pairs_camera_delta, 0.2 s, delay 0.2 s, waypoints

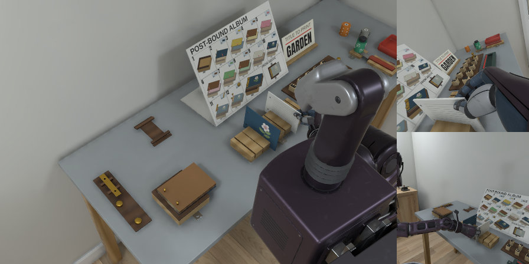R 336 -61 1351, -61 -27 74, 74 -51 43, 0, tips 13 34 104, 18 44 105, 4 45 105, -11 45 102, -24 42 92. Base. Camera 1895, 0 -64 -77

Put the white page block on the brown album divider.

position x=+0 y=-26 z=-31 rotation rx=-0.5 ry=+0.2 rz=-0.2 thumb thumb_x=+4 thumb_y=+27 thumb_z=-15 index index_x=-2 index_y=-14 index_z=-7 middle middle_x=+0 middle_y=-9 middle_z=-4 ring ring_x=+1 ring_y=-6 ring_z=-3 little little_x=+0 little_y=+0 little_z=+0 | base forward=+0 left=+0 turn_left=+0.0
